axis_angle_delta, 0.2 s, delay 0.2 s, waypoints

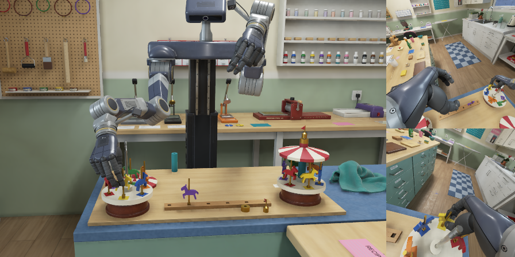R 743 -335 121, 11 29 -95, 98 -16 6, 3, tips 15 37 124, 23 54 126, 6 55 125, -10 43 56, -22 42 50. L 666 -6 434, 0 -50 -87, -100 0 0, 47, tips 15 -16 125, 24 -78 125, 7 -78 125, -10 -41 66, -21 -39 60. Base. Camera 1675 -220 470, -97 10 -21, 10 100 1

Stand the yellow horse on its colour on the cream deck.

right position: 0.0 0.0 -0.4; gripper: 0.0; thumb: 0.2 1.9 -0.7; index: -0.2 -1.1 -0.4; middle: -0.1 -0.9 -0.5; ring: 0.0 0.0 0.0; little: 0.1 -0.1 0.0
left position: 0.0 0.1 0.0; rotation: 0.89 0.17 -0.42 0.7; gripper: 4.7; thumb: 0.0 0.0 0.0; index: 0.0 0.0 0.0; middle: 0.0 0.0 0.0; ring: 0.0 0.0 0.0; little: 0.0 0.0 0.0
base: 0.0 0.0 0.0
